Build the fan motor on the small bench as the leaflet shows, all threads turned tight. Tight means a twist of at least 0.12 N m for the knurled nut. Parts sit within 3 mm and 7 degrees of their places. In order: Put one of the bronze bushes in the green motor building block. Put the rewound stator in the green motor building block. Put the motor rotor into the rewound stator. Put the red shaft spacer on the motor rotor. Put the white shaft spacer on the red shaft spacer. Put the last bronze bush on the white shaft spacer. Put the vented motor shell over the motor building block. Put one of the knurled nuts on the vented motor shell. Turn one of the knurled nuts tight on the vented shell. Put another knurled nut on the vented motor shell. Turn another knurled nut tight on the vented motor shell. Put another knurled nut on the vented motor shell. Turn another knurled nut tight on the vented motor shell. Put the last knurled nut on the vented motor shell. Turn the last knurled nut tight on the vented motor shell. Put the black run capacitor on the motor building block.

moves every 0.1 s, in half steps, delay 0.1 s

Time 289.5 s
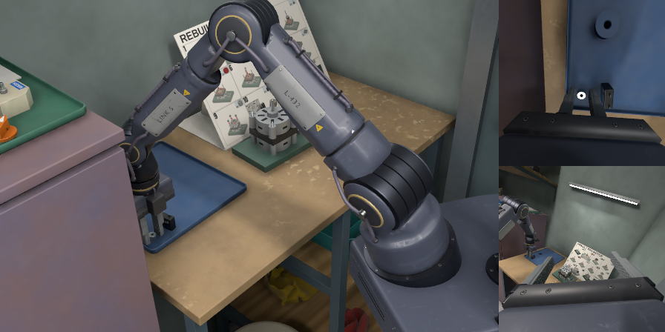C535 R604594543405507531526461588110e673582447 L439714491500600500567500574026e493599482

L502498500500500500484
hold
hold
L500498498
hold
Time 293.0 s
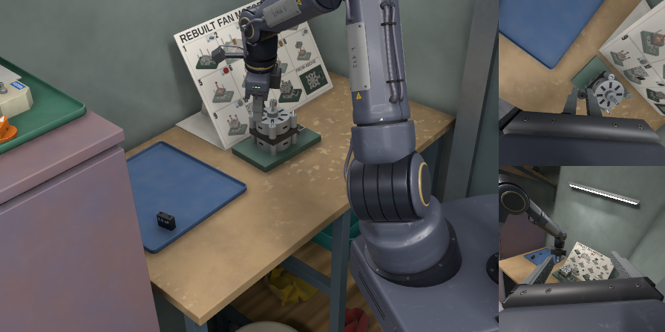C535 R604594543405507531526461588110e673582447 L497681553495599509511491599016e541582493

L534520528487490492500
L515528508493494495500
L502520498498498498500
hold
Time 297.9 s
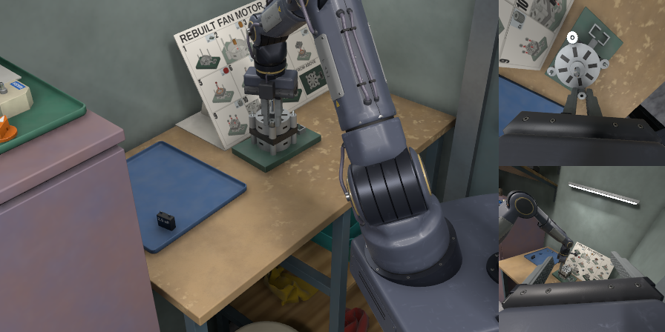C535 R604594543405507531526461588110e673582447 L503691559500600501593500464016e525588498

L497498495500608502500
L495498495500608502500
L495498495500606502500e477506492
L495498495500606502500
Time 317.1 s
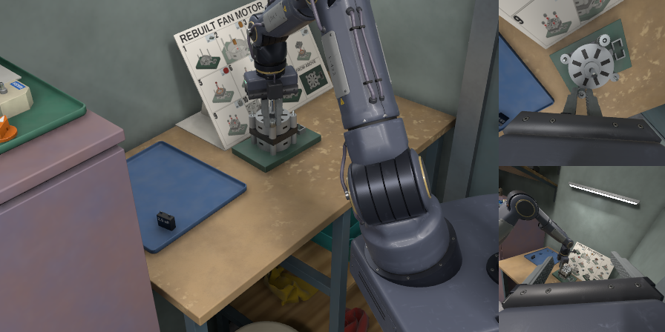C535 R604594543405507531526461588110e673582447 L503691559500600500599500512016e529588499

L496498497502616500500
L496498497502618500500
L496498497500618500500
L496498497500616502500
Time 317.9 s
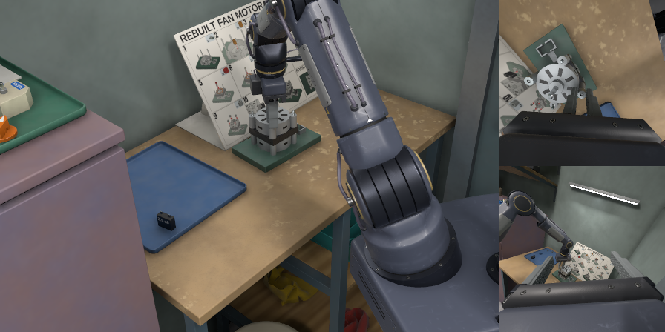C535 R604594543405507531526461588110e673582447 L503691559500600500504500400016e515590494

L496498497502610500510
L496498497502572502508
L496498497500526502500
L496498497500464502500
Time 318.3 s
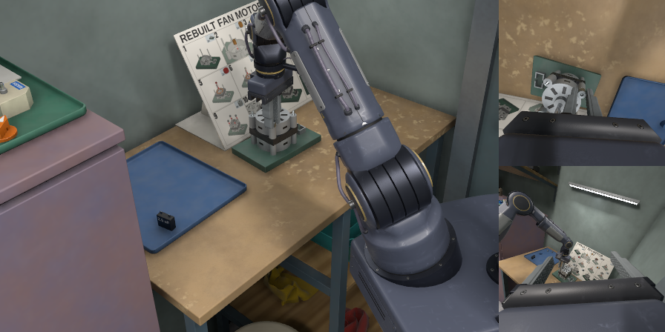C535 R604594543405507531526461588110e673582447 L503691559500600500438500421016e511591492

L496498497500414500500
L502498498502390500500
L502498498500386500500
L502498498500384500500
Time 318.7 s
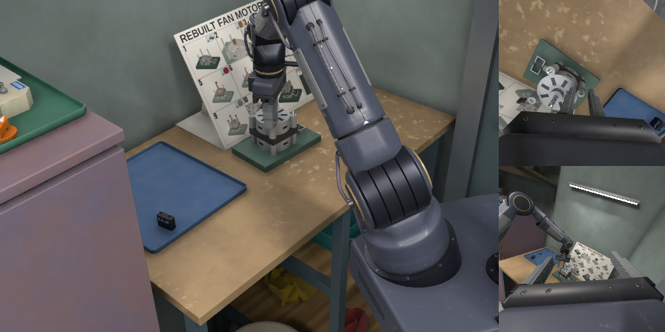C535 R604594543405507531526461588110e673582447 L502691559500600500480500402024e514590493

L500498498500384500500
L500498498500386500500e534494514
L500498498500386500500
L500498498500386500500
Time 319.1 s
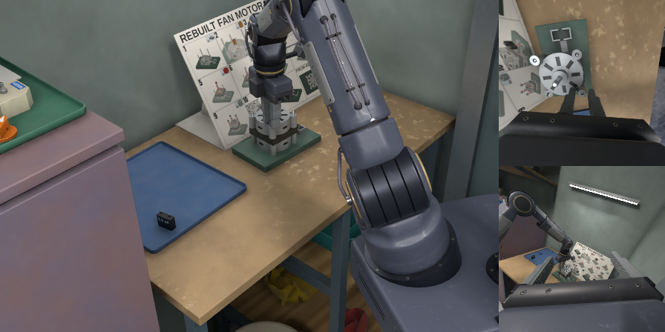C535 R604594543405507531526461588110e673582447 L502691558500600500559500419024e520589495

L500500498500382500500
L500500498500382500500
L500498498500382500500
L500498498500384500500
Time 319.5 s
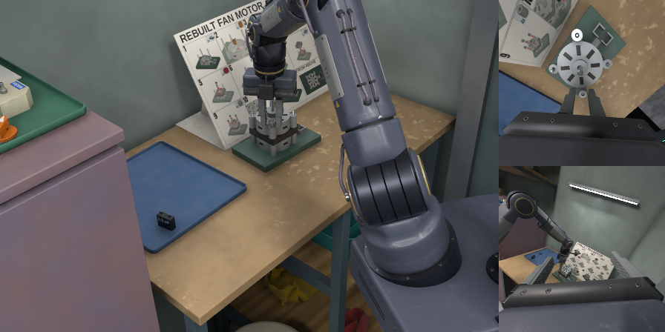C535 R604594543405507531526461588110e673582447 L502691559500600500599500488024e527588498

L500498498500384500500e542502519
L500498498500386500500
L502500498500384500500
L500500498500384500500
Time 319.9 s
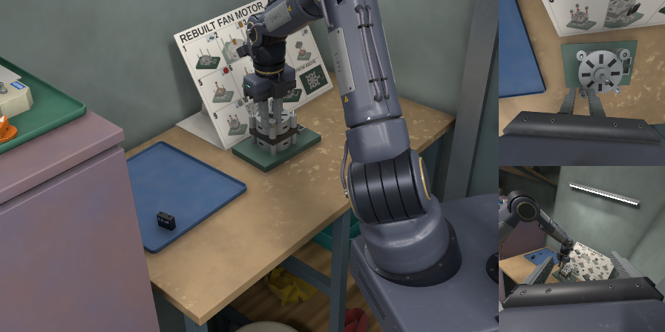C535 R604594543405507531526461588110e673582447 L502690559500600500576500565024e534589502

L500498498500384500500
L500498498500386500500
L500498498500386500500e545516522
L500500498500384502500
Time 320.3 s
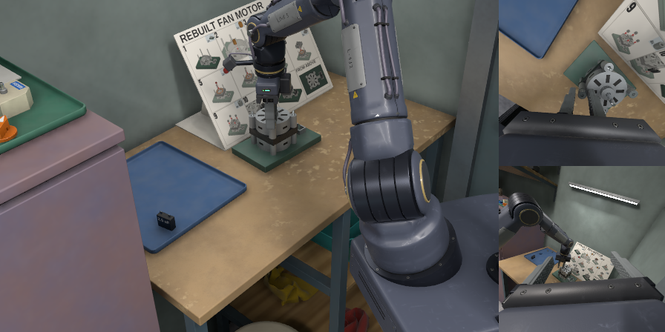C535 R604594543405507531526461588110e673582447 L502690559500600500505500600024e542591505

L500500498500384502500
L500500498502384500500
L500498498502384500500
L500498498500384500500
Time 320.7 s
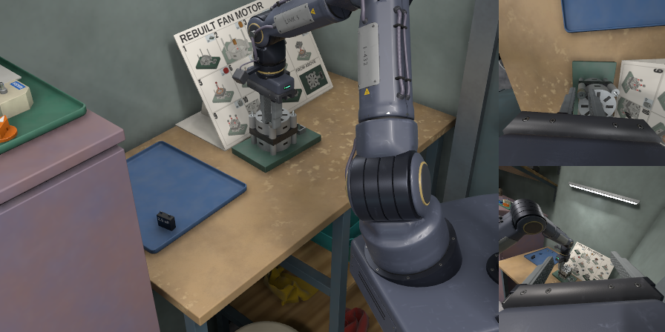C535 R604594543405507531526461588110e673582447 L502691559500600500430500571024e551595510

L500498498500384500476
L500500498500384500500e537532524
L500500498500392500500
L498500498500428500500
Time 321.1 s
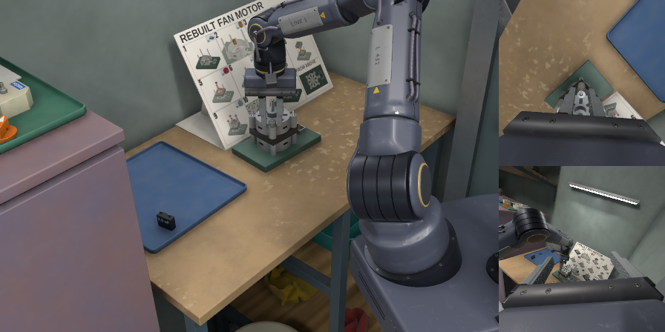C535 R604594543405507531526461588110e673582447 L502690559500600500400500498024e558600514

L496498497
hold
hold
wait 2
L496498497502544500500
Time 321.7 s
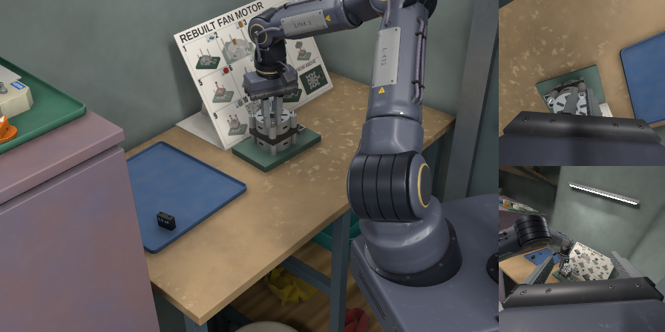C535 R604594543405507531526461588110e673582447 L503691559500600500406500466016e561602515

L496498497502586500500
L496498497500606500500
L496498497500608500500e470478483
L496498497500610500500
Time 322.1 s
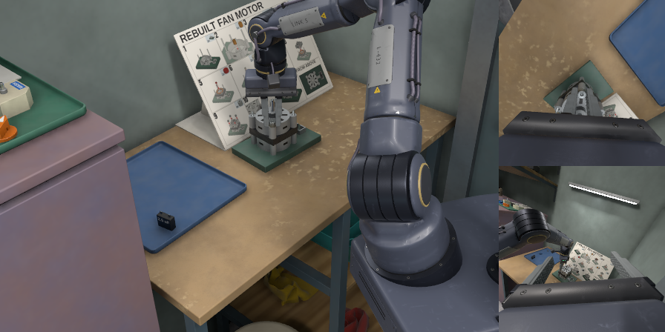C535 R604594543405507531526461588110e673582447 L503691559500600500401500513016e557598513

L496498497500610500500
L496498497500610500500
L496498497500608500500
L496498497500610500500
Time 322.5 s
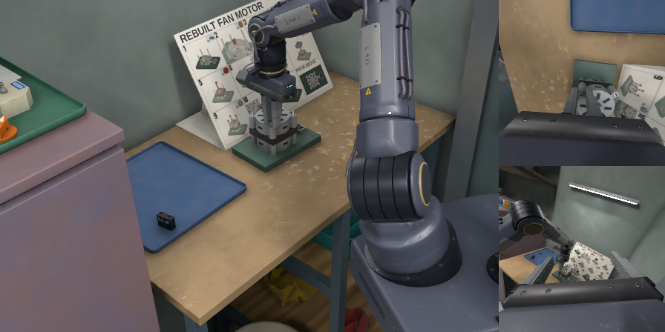C535 R604594543405507531526461588110e673582447 L503691559500600500437500578016e550594509

L496498497500610500500
L496498497500610500500
L496498497500610500500e464490484
L496498497500608500500
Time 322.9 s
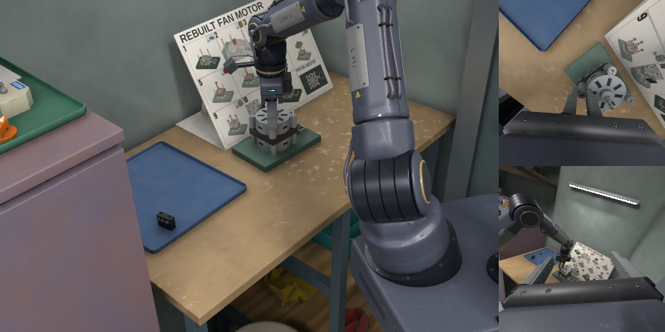C535 R604594543405507531526461588110e673582447 L503691559500600500509500600016e542591505

L496498497500608500500
L496498497500608500500
L496498497500608500500
L496498497500608500500
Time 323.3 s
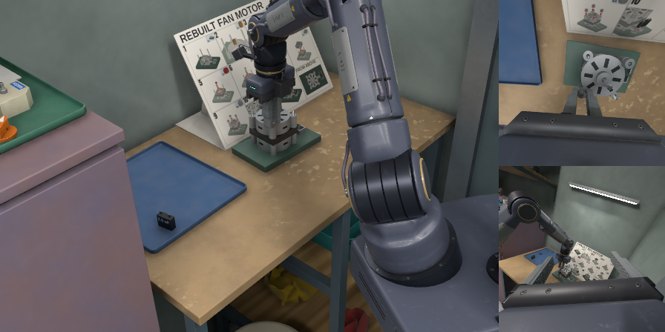C535 R604594543405507531526461588110e673582447 L503691559500600500576500565016e534589501

L496498497500610500500
L496498497500608500500
L496498497500610500500e472500487
L496498497500610500500
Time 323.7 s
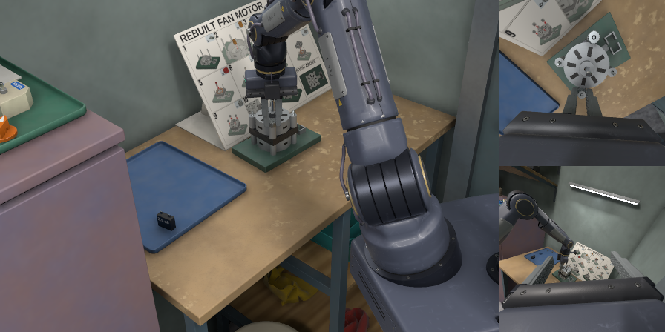C535 R604594543405507531526461588110e673582447 L503691559500600500600500495016e527588498

L496498497500600500500
L496498497502566500500
L496498497502528500500
hold
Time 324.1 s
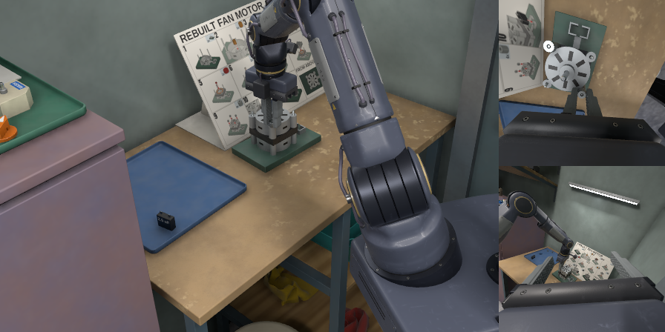C535 R604594543405507531526461588110e673582447 L503691559500600500576500435016e522589496

hold
L496498497500518502500
L496498497500536502500
L496498497500544502500
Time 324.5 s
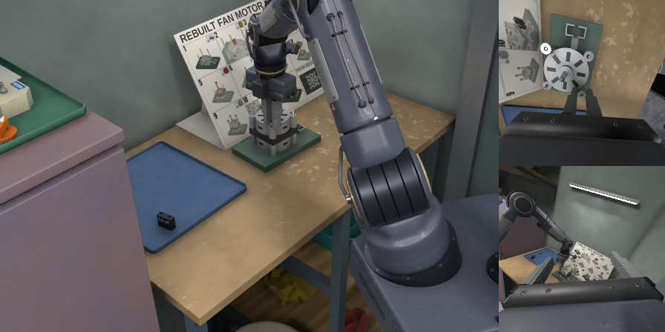C535 R604594543405507531526461588110e673582447 L503691559500600500572500431016e521589496

L496498497500544502500
L496498497500546502500
L496498497500544500500
L496498497500544500500
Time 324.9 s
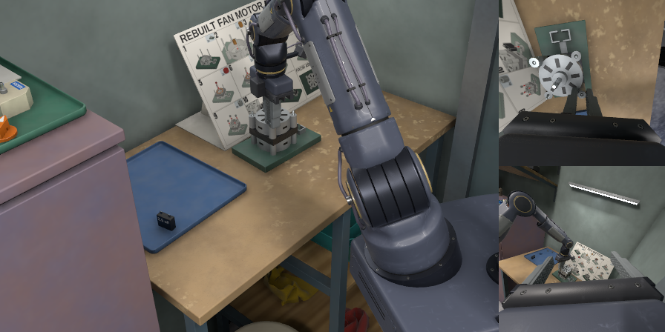C535 R604594543405507531526461588110e673582447 L503691559500600500546500411016e519589495

L496498497500544500500
L496498497500546500500
L496498497500546502500
L496498497500544502500
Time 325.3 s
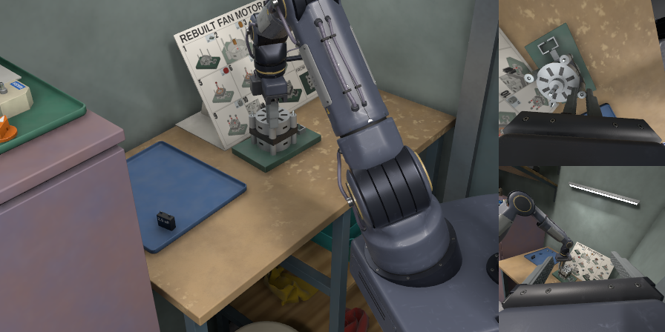C535 R604594543405507531526461588110e673582447 L503691559500600500516500401016e516590494

L496498497500544500500
L496498497500546500500
L496498497502546500500
L496498497502544502500e496500497
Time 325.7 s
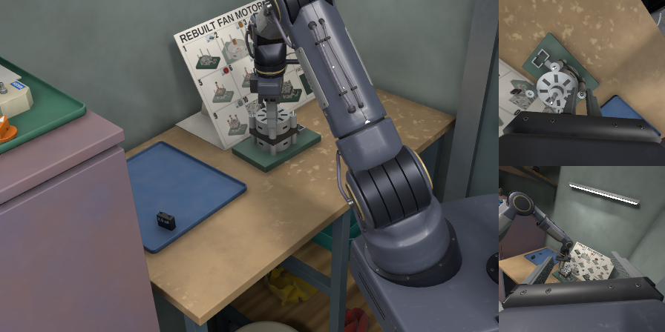C535 R604594543405507531526461588110e673582447 L503691559500600500485500401016e514590493

L496498497500542502500
L496498497500528502500
hold
hold
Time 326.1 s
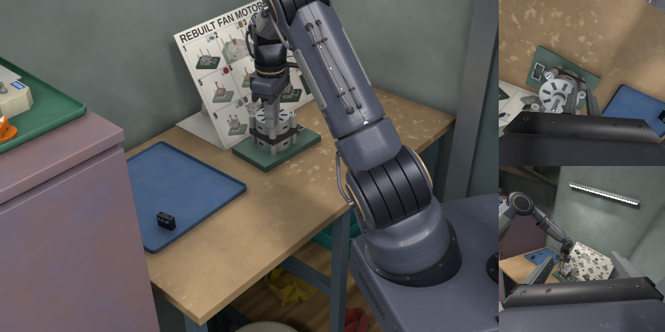C535 R604594543405507531526461588110e673582447 L503691559500600500458500409016e513591493

L496498497500508500500
L496498497500516500500
L496498497500514500500
hold
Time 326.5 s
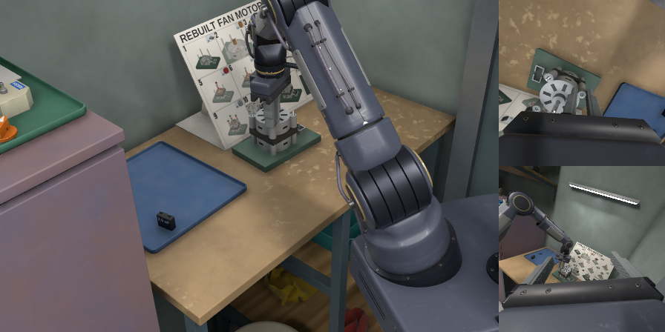C535 R604594543405507531526461588110e673582447 L503691559500600500453500412016e512591493

hold
L496498497502504502500
L496498497502510502500
hold
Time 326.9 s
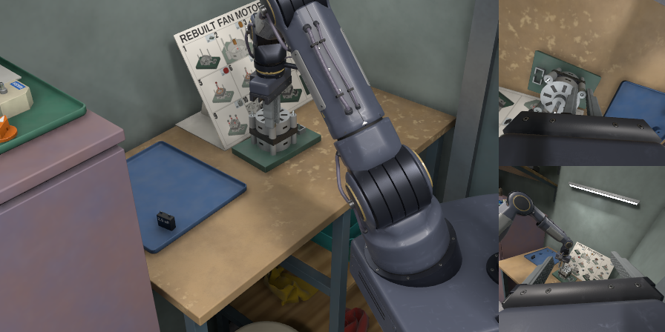C535 R604594543405507531526461588110e673582447 L503691559500600500450500414016e512591493

hold
L496498497500500500500
hold
hold
L500498498500500500500
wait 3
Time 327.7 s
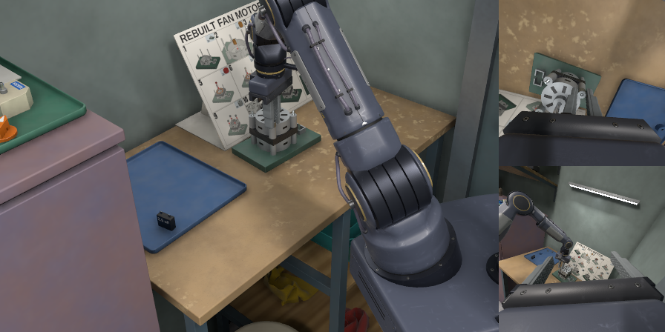C535 R604594543405507531526461588110e673582447 L503691559500600500446500416016e512591492

L500498498500500500510
L500498498500500500508
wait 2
L500500498500496500500
L498498498500464500500
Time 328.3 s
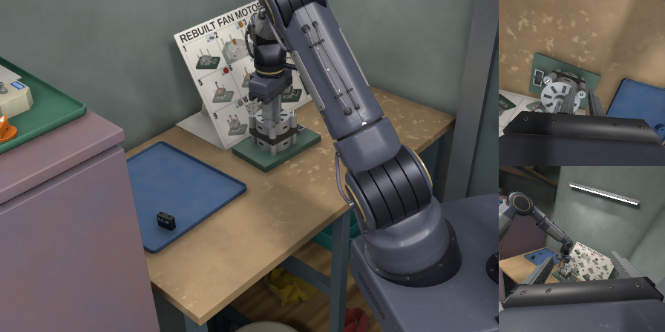C535 R604594543405507531526461588110e673582447 L503691559500600500446500416024e512591492

L498498498500422500500
L498496498500396502500
L500498498500388502500
L500498498500388500500
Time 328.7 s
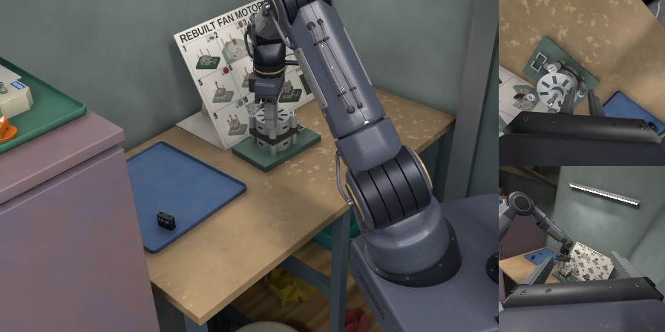C535 R604594543405507531526461588110e673582447 L502691559500600500488500401024e515590493

L500500498502388500500
L500498498500390500500
L500498498500388500500e534496514
L500498498500388500500
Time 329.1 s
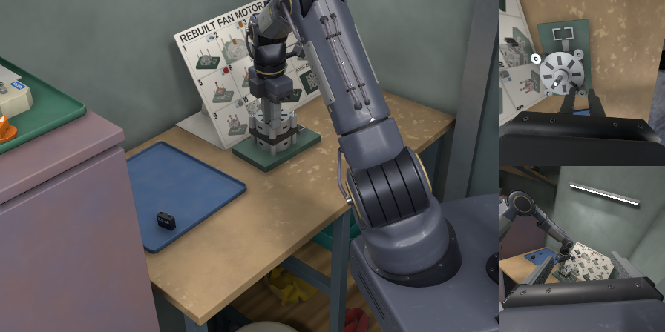C535 R604594543405507531526461588110e673582447 L502691559500600500562500422024e520589495

L502500498500388500476
L500500498500390500500
L500498498500392500500
L500498498502422500500
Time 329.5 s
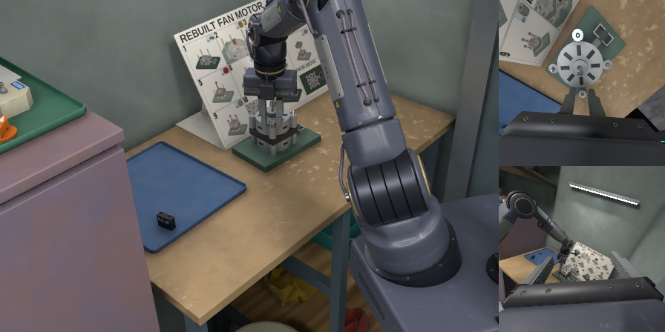C535 R604594543405507531526461588110e673582447 L502691559500600500599500489024e526589498

hold
L496498497500494500500
hold
hold
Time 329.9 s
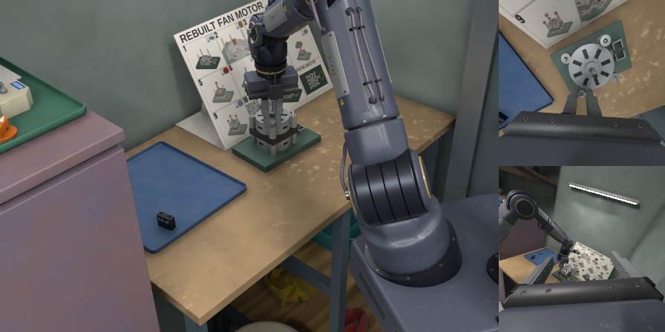C535 R604594543405507531526461588110e673582447 L503691559500600500597500524016e529588499

hold
L496498497500520500500
L496498497500538500500
L496498497500548500500
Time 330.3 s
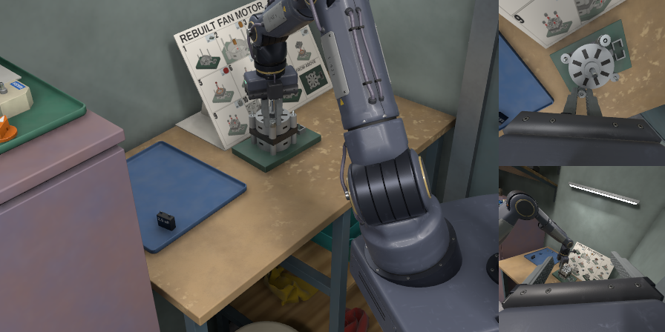C535 R604594543405507531526461588110e673582447 L503691559500600500598500520016e529588499

L496498497500548500500e492500497
L496498497500538500500
L500498498500490500500
hold
